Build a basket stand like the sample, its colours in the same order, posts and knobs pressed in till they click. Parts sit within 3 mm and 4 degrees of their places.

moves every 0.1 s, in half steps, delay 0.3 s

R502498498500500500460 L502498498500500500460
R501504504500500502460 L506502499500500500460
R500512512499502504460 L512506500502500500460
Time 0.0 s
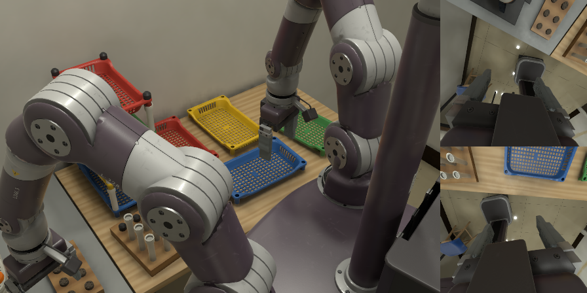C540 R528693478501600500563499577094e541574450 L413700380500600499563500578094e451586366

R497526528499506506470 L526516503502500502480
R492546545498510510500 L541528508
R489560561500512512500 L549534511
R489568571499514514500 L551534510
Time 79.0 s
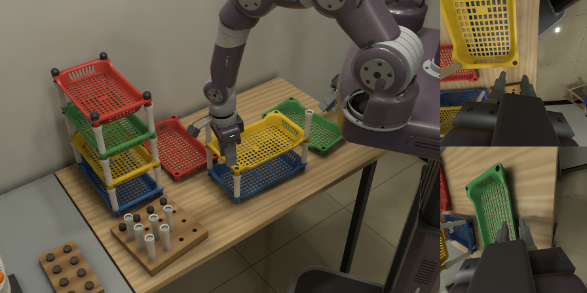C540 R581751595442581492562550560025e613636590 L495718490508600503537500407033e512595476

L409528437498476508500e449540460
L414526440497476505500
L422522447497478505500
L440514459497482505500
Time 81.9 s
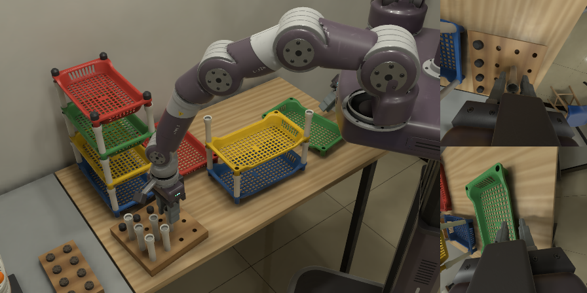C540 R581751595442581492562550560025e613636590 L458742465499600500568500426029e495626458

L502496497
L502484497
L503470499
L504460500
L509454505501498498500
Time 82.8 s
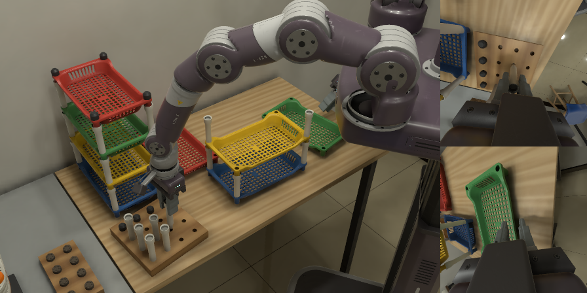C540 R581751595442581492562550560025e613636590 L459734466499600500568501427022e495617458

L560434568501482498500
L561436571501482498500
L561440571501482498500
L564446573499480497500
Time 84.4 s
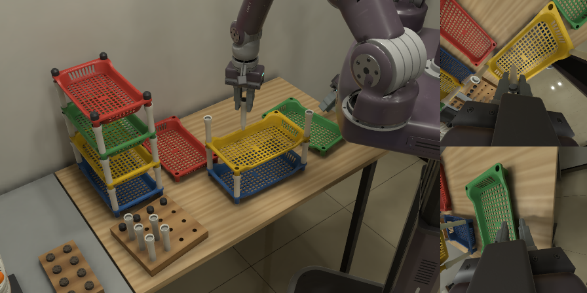C540 R581751596442581492562550560025e613636590 L509699528499600500596501472022e531582497

L570516579501482498500
L564518570503484499500
L545516551503488499500
L528512532503492499500
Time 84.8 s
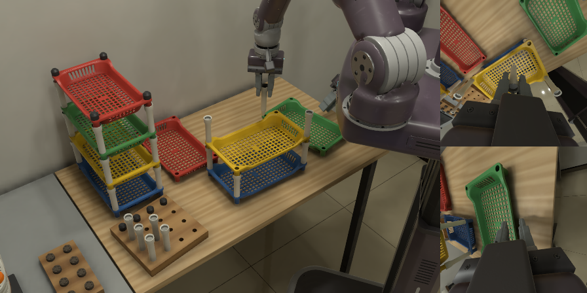C540 R581751595442581492562550560025e613636590 L524700546499600499599500486022e541587507

L514504515
hold
hold
hold
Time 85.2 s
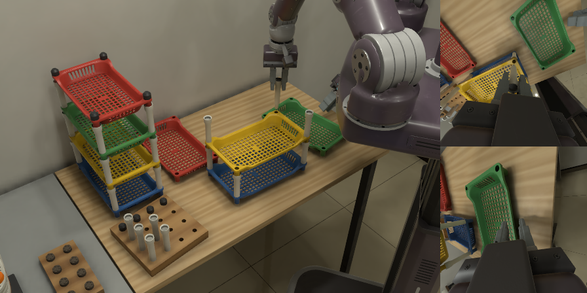C540 R581751596442581492562550560025e613636590 L535704558500600500600500496022e548595513

hold
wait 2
L496506495
L494514494
L495522497
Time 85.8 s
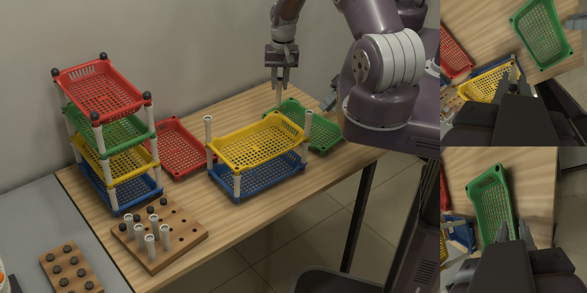C540 R581751596442581492562550560025e613636590 L535704559500600501600500496022e548595513

L497526496
L499528497
L502528497
L501524494
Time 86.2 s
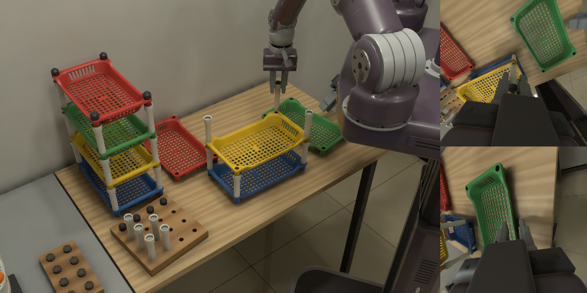C540 R581751595442581492562550560025e613636590 L534708558500600500600500496022e548597514

L502518492
L503516490
L502522488
L502524488
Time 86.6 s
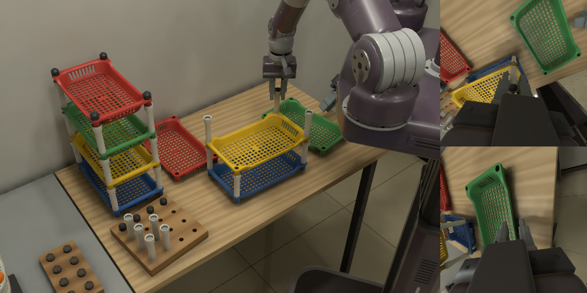C540 R581751595442581492562550560025e613636590 L534713558500600501600500496022e547602514

hold
hold
hold
L500508491
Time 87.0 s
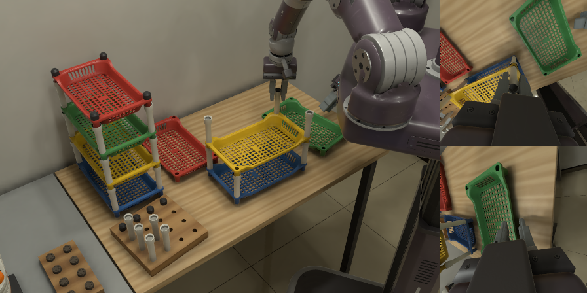C540 R582751595442581492562550560025e613636590 L534714558499600502600501496022e547602514

L500500496497500498512
L499498497
hold
hold
L502496497
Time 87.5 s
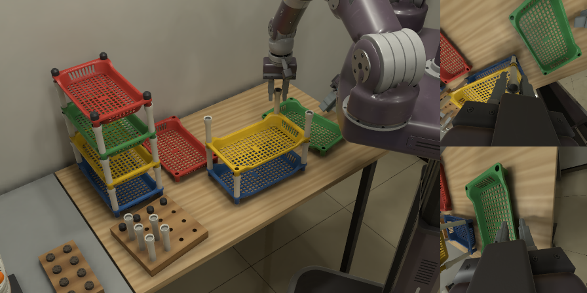C540 R581752596442581492562550560025e613636590 L534714558500600500600500496034e547603514

L502484497499500502500
L501472498
L501462498
L499460493
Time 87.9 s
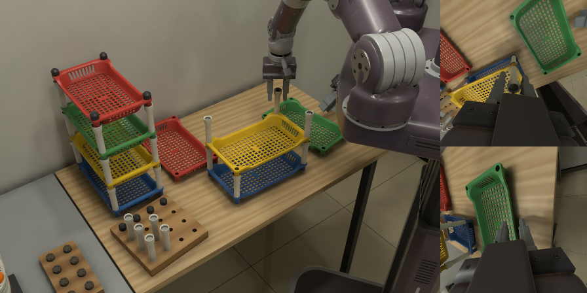C540 R581751595442581492562550560025e613636590 L534713558500600500600500496034e547603514

L487470481
L472488464
L455502442
L441508425
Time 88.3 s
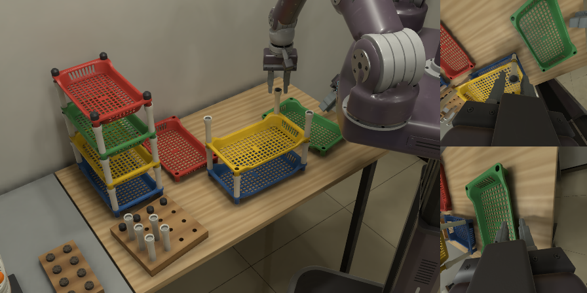C540 R581751596442581492562550560025e613636590 L534706557499600500600501495034e548597513

L434510417500496500500
L432512413500490500500
L430516412499484502500
L432516413499480502500
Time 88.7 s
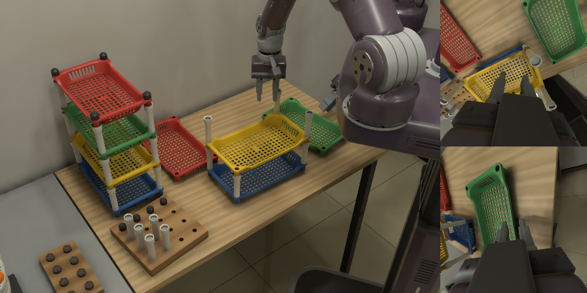C540 R581751595442581492562550560025e613636590 L523706545500600500600500496034e541592508

L432516413497478501500
L432516413499478502500
L432518413499478502500
L430518412499478502500
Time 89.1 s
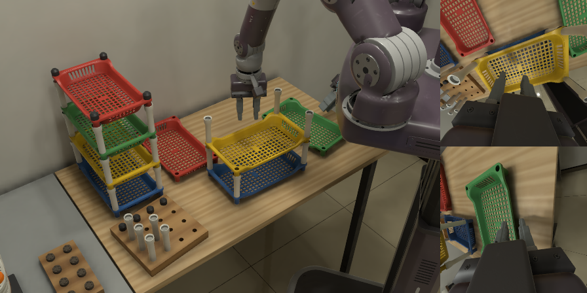C540 R581751595442581492562550560025e613636590 L509710526500600500600500508034e530591500

L430518412499478502500
L430518412499478502500
L432518413499478502500
L434516417499478502500
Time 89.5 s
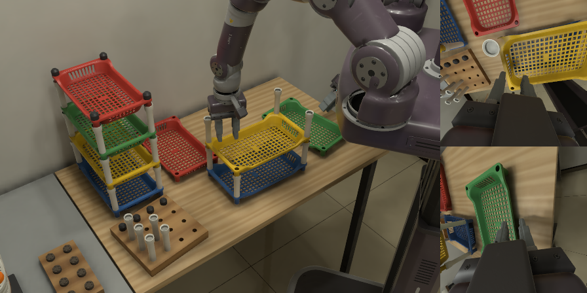C540 R581751595442581492562550560025e613636590 L494714508500600500597500524034e518592490

L437518421499478502500
L436520422499478502500
L432522420499478502500
L429526419499478502500
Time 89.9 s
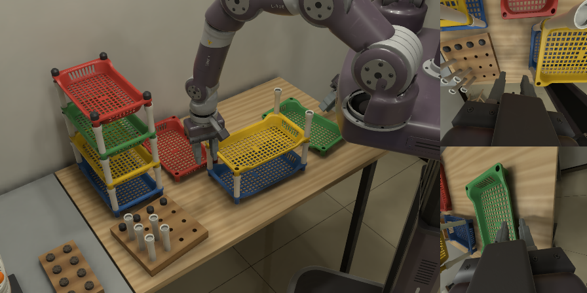C540 R581751595442581492562550560025e613636590 L480718491500600500592500540034e507596478

L429530419499478502500
L427530422499478502500
L428530427499478502500
L436528434499480502500
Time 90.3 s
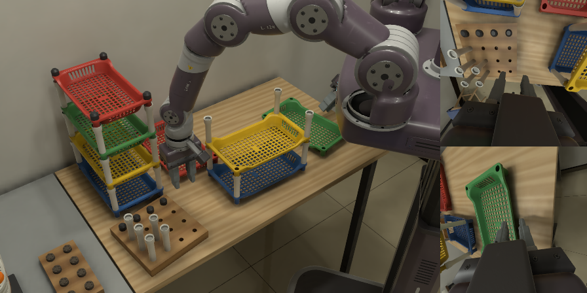C540 R581751595442581492562550560025e613636590 L466723474500600500584500554034e499603466

L454522451499486502500
L471514470499492502500
L486506485499496502500
hold
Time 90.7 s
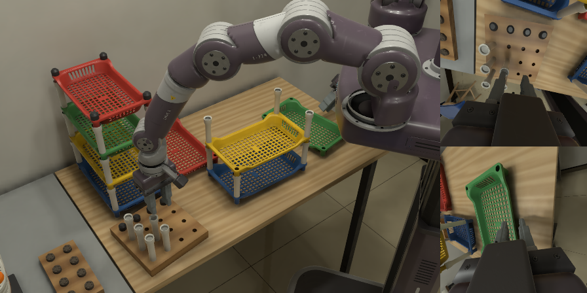C540 R581751595442581492562550560025e613636590 L452729459500600500575500566034e493615455

hold
hold
hold
L501498498
